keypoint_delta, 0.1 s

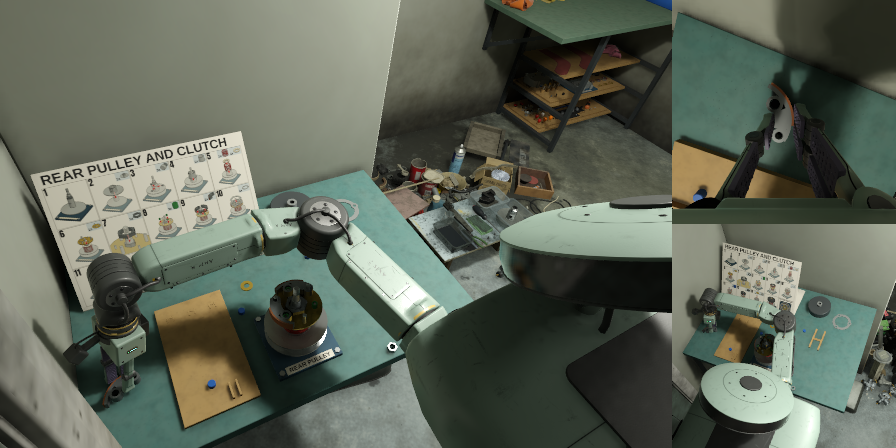R -342 820 387, -15 97 -17, -74 0 67, 24. Base. Camera 1699, 5 71 71, 100 -7 0

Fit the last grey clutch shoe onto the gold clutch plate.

R498490503501500503505500489
